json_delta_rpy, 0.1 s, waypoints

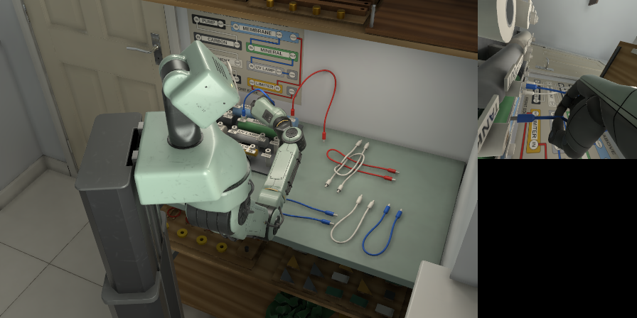R 238 800 155, 19 95 -26, -87 29 41, 0, tips 22 45 128, 25 63 130, 8 54 76, -13 51 68. Base. Camera 136 -785 1249, -1 76 -65, 100 -3 -4

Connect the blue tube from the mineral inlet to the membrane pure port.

{"arm": {"position": {"x": 0.1, "y": -0.1, "z": 0.1}, "rotation": {"roll": -0.1, "pitch": -0.6, "yaw": -0.1}, "grip": 0.06, "thumb": {"thumb_x": 0.1, "thumb_y": -7.8, "thumb_z": 1.0}, "index": {"index_x": -2.0, "index_y": 13.2, "index_z": 0.5}, "middle": {"middle_x": 0.0, "middle_y": -1.4, "middle_z": 12.4}, "ring": {"ring_x": 0.0, "ring_y": -3.5, "ring_z": 11.4}}}
